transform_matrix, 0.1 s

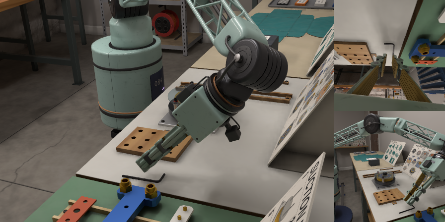R 509 -809 872, -70 -2 -72, -6 -99 9, 21. Base. Camera 934 -1580 1413, -39 81 -43, 91 41 -6
matrix: 0.714 -0.056 -0.698 0.509 -0.100 -0.995 -0.022 -0.809 -0.693 0.086 -0.716 0.872; gripper: 0.021
base: 0.000 0.000 0.000

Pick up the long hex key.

matrix: 0.681 0.049 -0.731 0.512 0.031 -0.999 -0.037 -0.823 -0.732 0.002 -0.682 0.864
